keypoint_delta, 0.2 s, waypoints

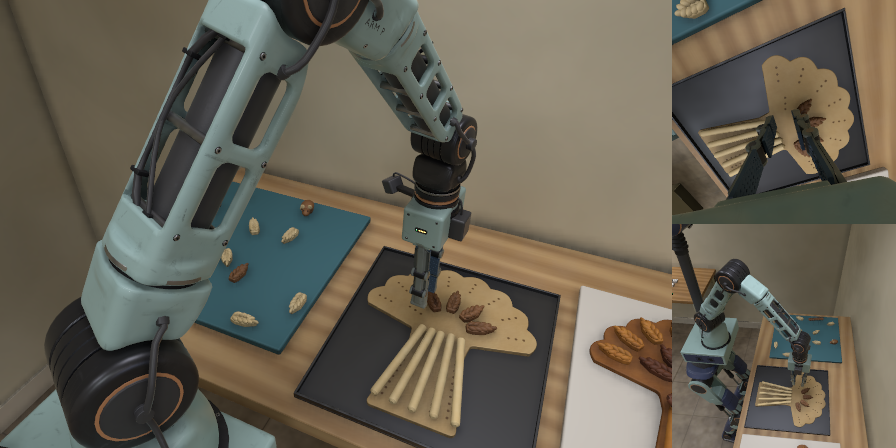R 140 595 613, 0 100 1, 51 -1 86, 30. Base. Camera 674, -1 60 80, 100 1 0

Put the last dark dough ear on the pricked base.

R443500519487500510510500492 B500500500
